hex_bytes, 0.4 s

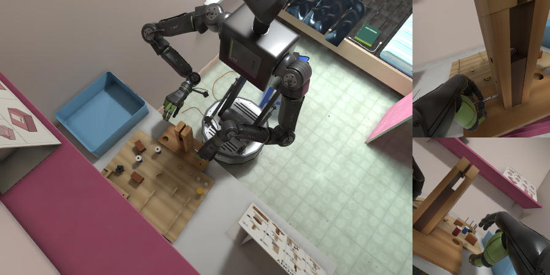R -169 1164 560, -44 64 -63, -37 -77 -53, 66, tips 15 6 125, 24 87 126, 6 88 126, -10 40 66, -21 39 60. L -30 1210 385, -37 92 11, 54 12 83, 0, tips 17 -37 106, 19 -53 108, 7 -44 65, -10 -43 57, -22 -41 52. Base. Camera 1261, 1 93 36, 100 -1 0

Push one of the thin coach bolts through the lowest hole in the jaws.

8008008008008008004EF80080080080080080080080080080080080080080080085080181E800800800FFF800800800800800800800800800800800800800800800800800800
